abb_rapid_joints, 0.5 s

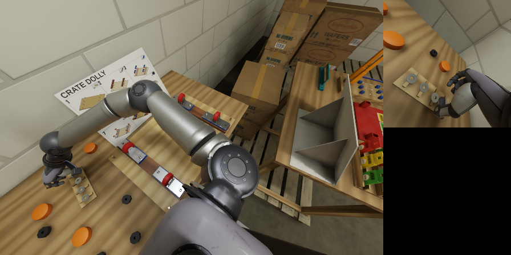R joints 98 14 69 80 -69 -37 -14, 519 130 79, -1 0 -100, 32 95 -1, 18, tips 13 17 90, 14 59 91, 5 37 62, -8 34 55. Torso joints 735. Base. Head -54 57. Camera 92 -57 594, 31 -44 -84, -81 -58 0
MoveAbsJ [98.4,14.1,68.6,80.1,-69.1,-36.6,-14.4], vmax, fine, tool0;
g_MoveTo 18.3;
Set_thumb [13.4,17.1,90.3];
Set_index [14.0,59.2,91.0];
Set_middle [5.3,36.9,61.7];
Set_ring [-8.4,33.9,54.6];
Set_torso [734.7];
Set_base [0.0,0.0,0.0];
Set_head [-54.3,57.3];

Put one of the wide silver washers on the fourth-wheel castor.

MoveAbsJ [88.1,7.2,72.1,66.2,-64.3,-39.2,-32.9], vmax, fine, tool0;
g_MoveTo 19.5;
Set_thumb [13.2,17.1,90.3];
Set_index [14.0,62.1,91.0];
Set_middle [5.3,36.9,62.4];
Set_ring [-8.4,33.9,55.0];
Set_head [-54.2,57.2];
